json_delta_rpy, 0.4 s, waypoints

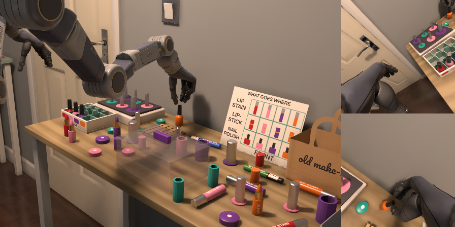R 692 -65 99, 0 0 -100, 100 1 0, 22, tips 15 28 124, 24 65 125, 6 65 125, -10 40 66, -22 39 60. L 382 379 192, 0 0 -100, -100 0 0, 96, tips 15 12 123, 21 -106 124, 4 -106 125, -13 -107 122, -28 -104 102. Base. Camera -341 -1016 539, 68 65 -33, 70 -72 2

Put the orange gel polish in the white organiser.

{"right": {"position": {"x": 0.2, "y": 0.3, "z": -24.1}, "grip": 0.14, "thumb": {"thumb_x": 0.0, "thumb_y": 4.9, "thumb_z": 0.0}, "index": {"index_x": 0.0, "index_y": -4.9, "index_z": 0.0}, "middle": {"middle_x": 0.0, "middle_y": -5.0, "middle_z": 0.0}, "ring": {"ring_x": 0.0, "ring_y": -0.3, "ring_z": 0.0}, "little": {"little_x": 0.2, "little_y": 0.0, "little_z": 0.1}}, "left": {"position": {"x": 0.2, "y": -0.1, "z": -0.1}}}
